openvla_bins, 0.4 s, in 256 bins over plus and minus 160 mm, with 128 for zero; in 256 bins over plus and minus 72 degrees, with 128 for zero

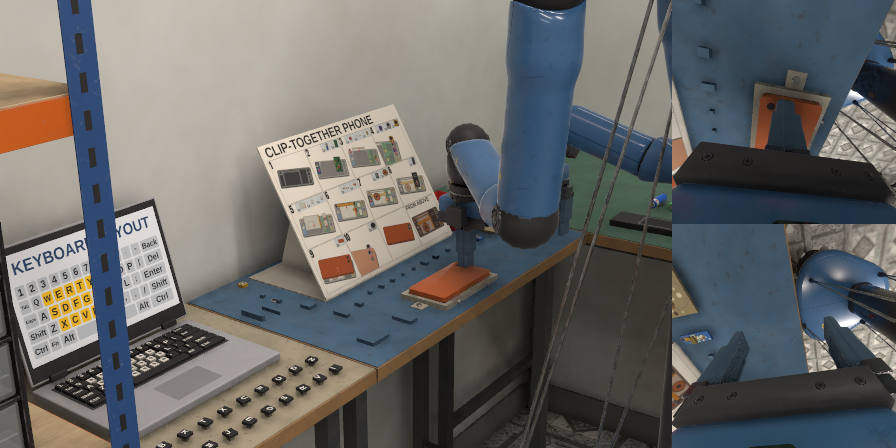R 400 -2 1902, 3 94 33, 76 19 -62, 94. L 244 66 1818, 3 94 33, 78 18 -59, 0. Base. Camera 706, -3 -94 -33

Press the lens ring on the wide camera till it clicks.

128 128 128 128 128 128 255 129 136 131 128 128 128 0 128 128 128
